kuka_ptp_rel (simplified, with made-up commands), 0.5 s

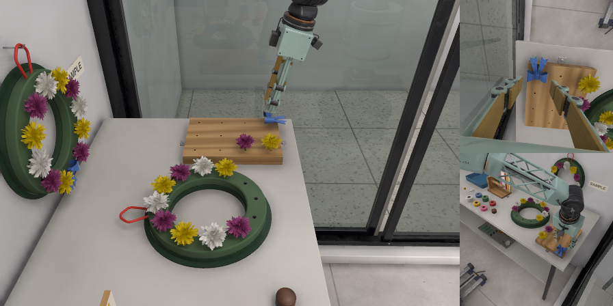R joints 53 52 63 13 57 -57, 703 -787 86, 24 0 -97, 4 100 1, 69. Torso joints 55. Base. Camera 812 238 655, 2 -80 -61, -100 -2 -1

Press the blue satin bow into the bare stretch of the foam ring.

PTP_REL {A1 0.22, A2 1.46, A3 1.48, A4 1.16, A5 -2.73, A6 -3.32}
